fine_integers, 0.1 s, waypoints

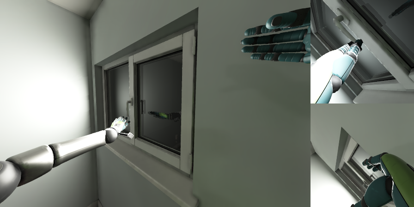R 311 -214 1630, 52 85 10, 79 -53 31, 96, tips 15 -12 123, 21 106 124, 4 106 125, -13 107 122, -28 104 102. L 881 149 1259, 74 5 -67, -67 11 -74, 29, tips 55 -104 74, 28 -144 97, 0 -151 105, -17 -145 97, -40 -121 88. Camera 142 -10 1517, 99 -10 -8, -10 -99 0
31149,-21397,162973,-14260,-11267,-18976,9600,1493,-1203,12306,2112,10564,12424,394,10633,12532,-1255,10668,12163,-2813,10436,10222,88099,14869,125864,-16180,17721,-6733,2897,5549,-10373,7420,2811,-14409,9654,46,-15131,10465,-1718,-14521,9719,-3964,-12056,8824

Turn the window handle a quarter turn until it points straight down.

31104,-21326,163016,-14253,-11276,-18971,9600,1492,-1200,12307,2112,10562,12425,393,10631,12533,-1256,10666,12164,-2814,10435,10224,80886,15980,125921,-16183,17784,-6729,3022,5674,-10357,7420,2713,-14520,9538,393,-15351,10170,-1720,-14530,9709,-4027,-12293,8489
